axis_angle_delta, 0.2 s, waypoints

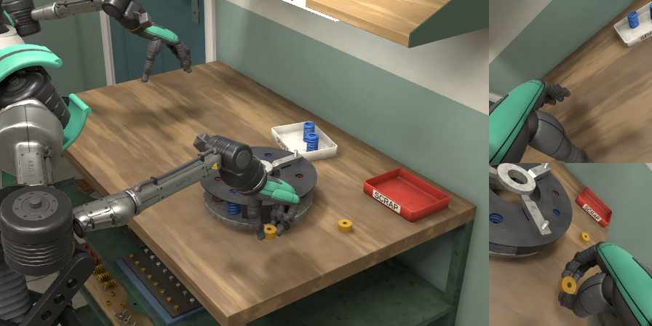R 382 -434 60, -2 0 -100, 100 7 -2, 18, tips 15 30 124, 24 63 125, 5 63 125, -10 43 56, -22 42 51. L 485 154 149, 0 -1 -100, -100 0 0, 96, tips 15 12 123, 21 -106 124, 4 -106 125, -13 -107 122, -28 -104 102. Base. Camera -244 -1310 796, 48 73 -48, 84 -55 0

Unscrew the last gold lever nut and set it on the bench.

right position: -0.1 -0.1 -2.0; rotation: -0.03 0.01 -1.00 24.0; gripper: 0.4; thumb: 0.2 2.3 -0.8; index: -0.2 -1.1 -0.4; middle: 0.0 -1.0 -0.5; ring: 0.0 0.0 0.0; little: 0.0 0.0 0.0
left position: 0.1 0.0 0.0; rotation: 0.65 0.76 0.02 0.4
base: 0.0 0.0 0.0
